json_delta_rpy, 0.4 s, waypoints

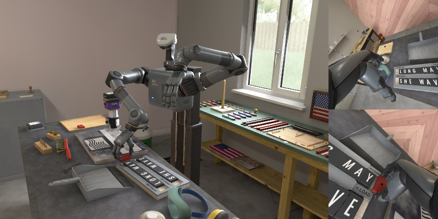R 533 175 52, -6 1 -100, 99 -9 -6, 52, tips 16 12 123, 27 80 125, 6 80 125, -14 43 56. L 427 413 374, 0 0 -100, -90 -43 -1, 96, tips 17 13 122, 29 -106 123, 6 -107 125, -18 -107 121. Base. Camera 1280 1308 674, -65 -72 -27, -74 67 1

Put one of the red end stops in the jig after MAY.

{"right": {"position": {"x": 1.9, "y": 6.5, "z": -10.1}, "rotation": {"roll": -0.1, "pitch": -0.5, "yaw": 0.0}, "grip": 0.39, "thumb": {"thumb_x": 2.0, "thumb_y": 14.0, "thumb_z": -1.0}, "index": {"index_x": -0.9, "index_y": -7.4, "index_z": -0.6}, "middle": {"middle_x": 0.0, "middle_y": -7.2, "middle_z": -1.4}, "ring": {"ring_x": 0.2, "ring_y": -0.4, "ring_z": 0.3}}, "left": {"position": {"x": 0.0, "y": 0.0, "z": -0.1}}}
